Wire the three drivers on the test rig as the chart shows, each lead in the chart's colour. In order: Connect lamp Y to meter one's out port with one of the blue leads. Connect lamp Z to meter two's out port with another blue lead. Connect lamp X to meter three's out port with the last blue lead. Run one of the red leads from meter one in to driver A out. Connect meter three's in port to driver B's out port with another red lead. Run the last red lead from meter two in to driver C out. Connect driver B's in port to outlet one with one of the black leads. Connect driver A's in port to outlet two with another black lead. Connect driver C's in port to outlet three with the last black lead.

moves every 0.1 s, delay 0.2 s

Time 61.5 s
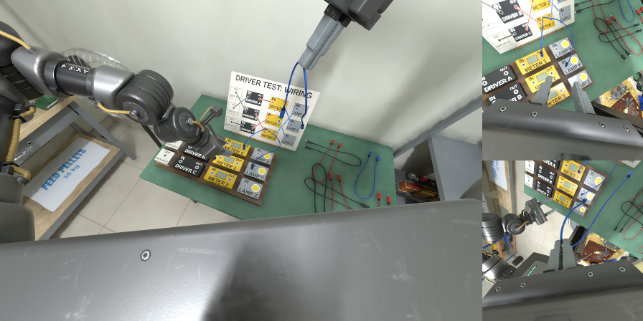C561 R529545324463592486588539527003e614497304 L490619324547584526548500412040e399540315

R466487516518491491500
R470492514516493491500
R475496512514494491500
R480497510511496493500
R485498507509497494500
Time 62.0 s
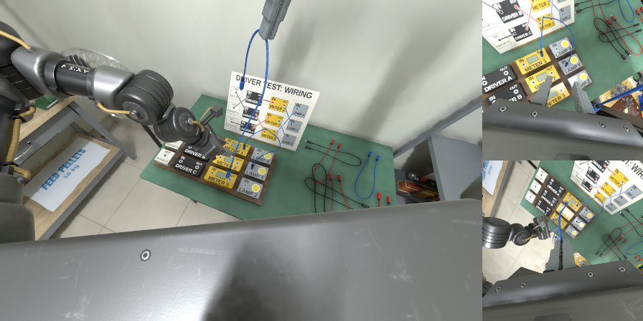C561 R511538332478597510585514551003e588478300 L490619324547584526548500412040e399540315

R490499505506499496500
R494500503504499497500
R498500502503499498500
hold
R501499499500500500500
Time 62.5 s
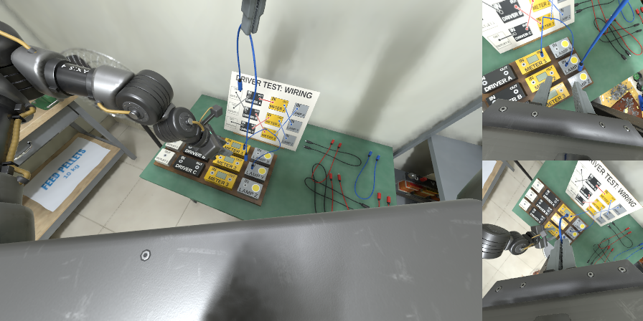C561 R505537335486597521584500555003e575474298 L490619324547584526548500412040e399540315

R500499499
hold
hold
hold
R501500499
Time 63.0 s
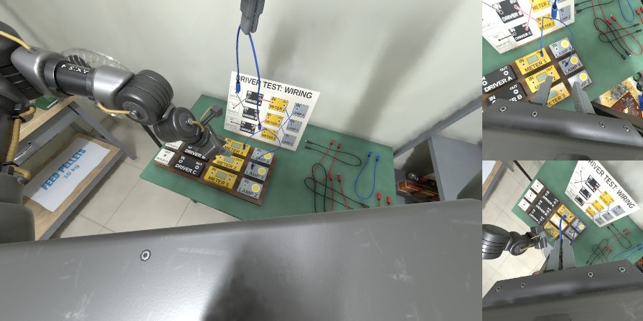C561 R505537335486597522583500555003e574473297 L490619324547584526548500412040e399540315

R501500497 L500501500
R501499497
L501500500
hold
hold
